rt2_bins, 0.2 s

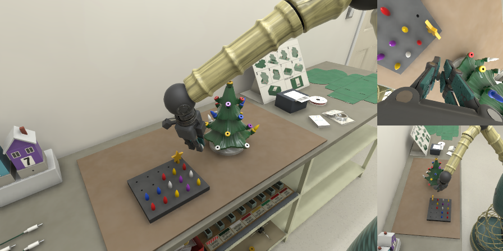R 675 84 986, 22 -31 -93, 55 -75 38, 12. Base. Camera 126 377 1466, 76 -37 -54, -47 -88 -5

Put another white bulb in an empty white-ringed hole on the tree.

0 129 101 122 117 119 127 255 128 128 128
